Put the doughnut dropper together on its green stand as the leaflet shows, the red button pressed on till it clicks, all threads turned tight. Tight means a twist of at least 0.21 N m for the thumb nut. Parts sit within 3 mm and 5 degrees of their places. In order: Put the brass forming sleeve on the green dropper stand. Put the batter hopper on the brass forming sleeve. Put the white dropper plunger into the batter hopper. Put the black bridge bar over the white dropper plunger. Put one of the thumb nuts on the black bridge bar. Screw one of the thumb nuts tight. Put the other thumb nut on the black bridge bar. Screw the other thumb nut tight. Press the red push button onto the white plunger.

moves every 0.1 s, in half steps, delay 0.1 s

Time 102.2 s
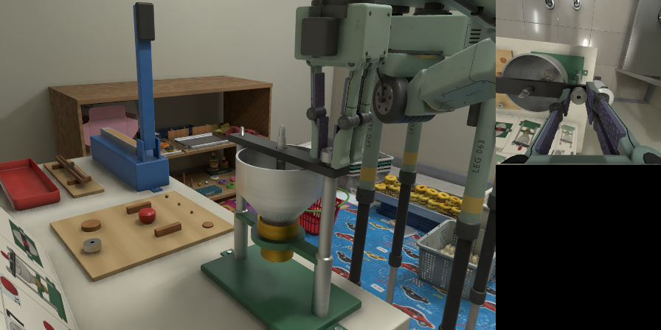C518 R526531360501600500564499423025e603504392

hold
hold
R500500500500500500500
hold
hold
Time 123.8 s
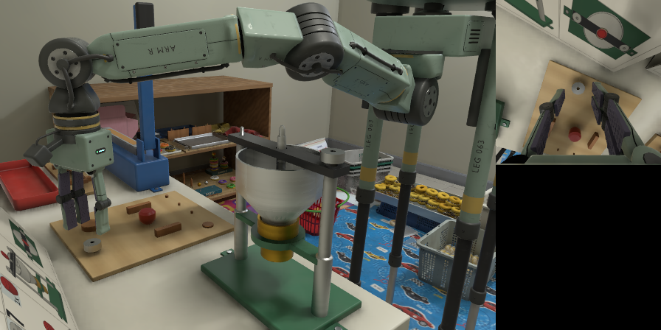C518 R438573398499600500411499546046e526505420

R501544502499502498500e505536481
R500534500e502528486
R500518500500500500500e501514493
R500504500
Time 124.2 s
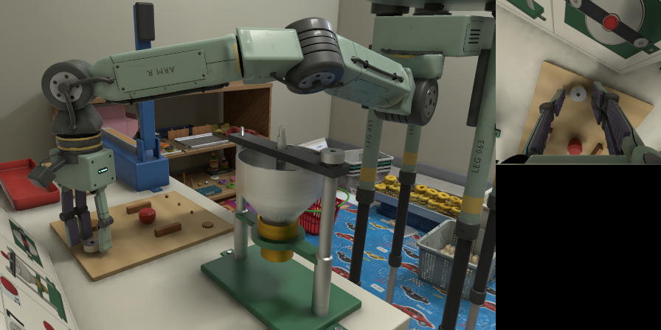C518 R438582398500600500412500547046e526510417

hold
hold
R500500500500500500466
hold
hold
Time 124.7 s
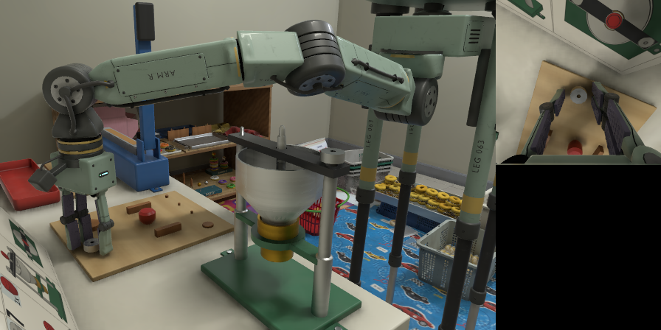C518 R438582398500600500412500547046e526511416

hold
hold
hold
hold
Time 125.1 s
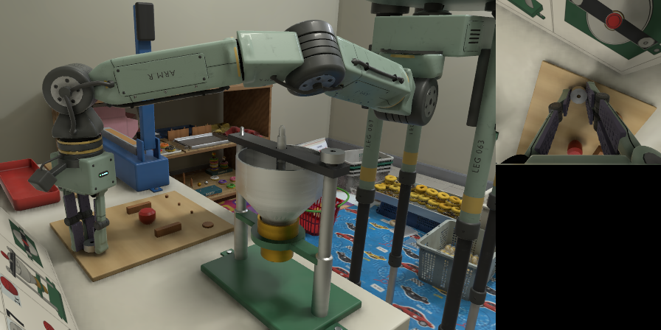C518 R438582398500600500412500547026e526511416

hold
hold
hold
R511478495500496500500
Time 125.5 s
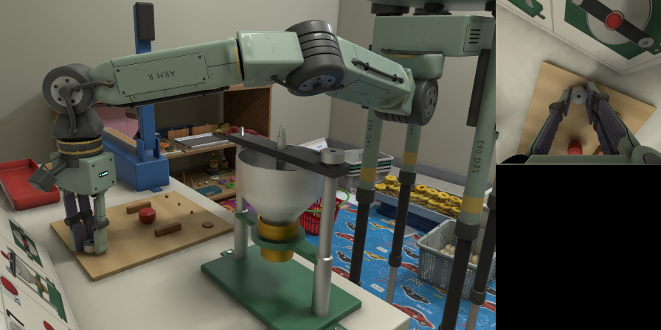C518 R438582398500600500412500547025e526511416

R526456489500490500500e530478478
R538446483500478500500e544470472
R548452479500468500500e550470469
R555452476500464500500e556474464
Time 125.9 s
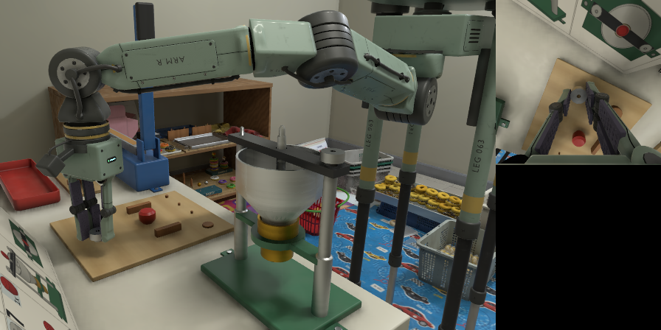C518 R443575396500600500408500539025e532506413

R560446473502462499500e562482462
R560440478502462499500e563488464
R560440487502464499500e559496465
R557438495499464498500e555496471
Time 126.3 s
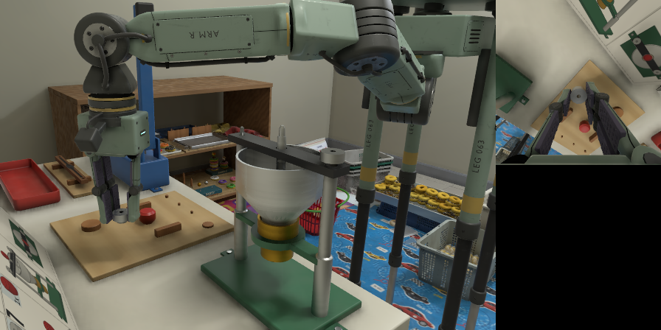C518 R455563391499600500401499513025e545501405

R554434503501462497500e548488481
R550432509502462499500e544486485
R549430511502462499500e544478491
R551430512502462499500e543470499
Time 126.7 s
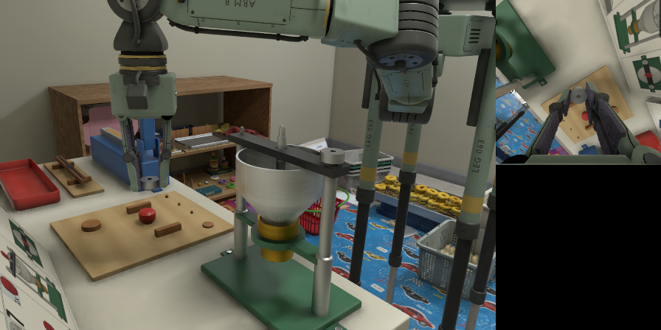C518 R467549391499600500401499485025e557499400

R551428512499464498500e540476498
R549430513499464498500e537478499
R549430513502464499500e537470505
R549430513502464499500e534478503
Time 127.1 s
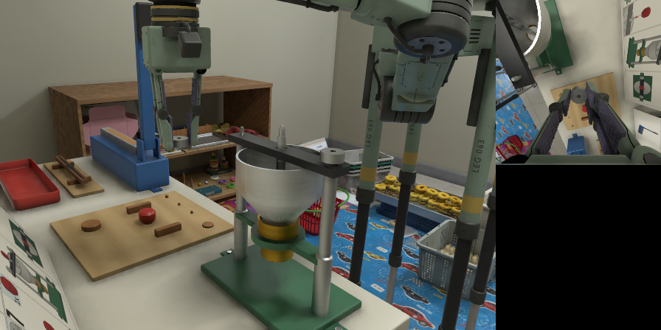C518 R478534393499600499409499458025e566493399

R551434511502462499500e531482502
R544450507502464499500e532480503
R538472503502468499500
R537492499499470498500
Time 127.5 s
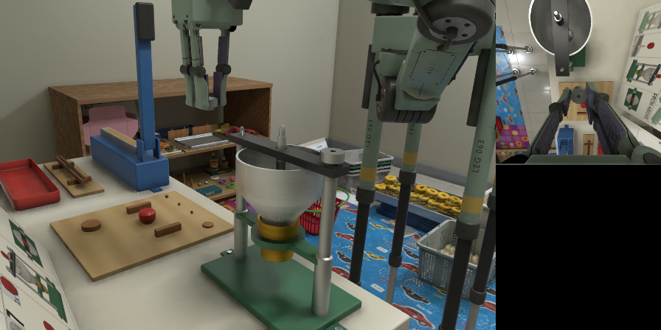C518 R489521395499600500424499435025e575489400

R534508494499470498500
R532516493502472499500
R525520493503476501500
R521526493500480500500
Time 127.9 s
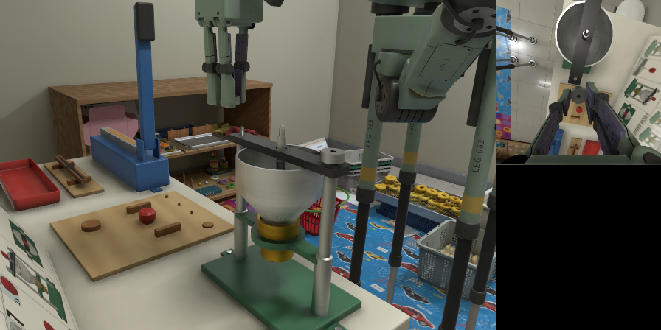C518 R496521395500600500440500420025e582486400

R519528494500484500500
R511520495
hold
R500500500
